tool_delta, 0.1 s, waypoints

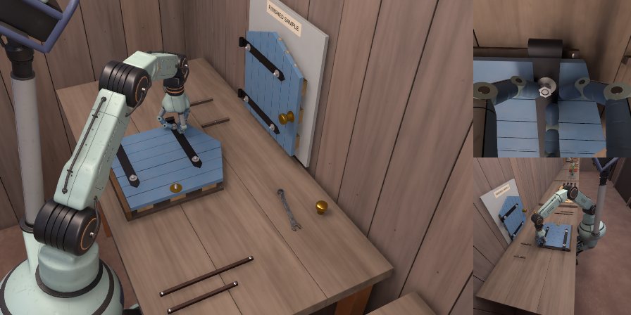R -191 1018 1346, -1 100 -3, 100 1 -4, 24, tips 0 -22 133, 16 9 132, -16 9 133. Base. Camera 1070, 1 65 76, 100 -2 0

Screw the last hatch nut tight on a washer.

R503502500500500502498t500505500i500500500m500500500 B500499500
